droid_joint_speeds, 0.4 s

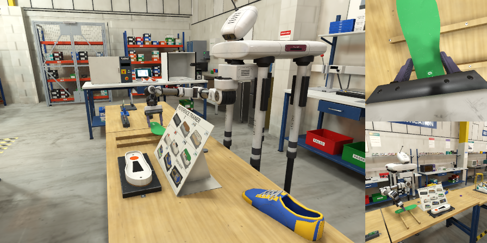R joints 92 84 -84 107 -71 92 -75, 613 -215 90, -2 41 -91, 100 3 -1, 70. Torso joints 655. Base. Camera 901 1154 513, -31 -91 -28, -94 33 -1

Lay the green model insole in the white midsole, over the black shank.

[-0.58, 0.08, 0.03, -0.27, 0.01, -0.12, 0.31, 0.45, 0.000, 0.000, 0.000, 0.000]
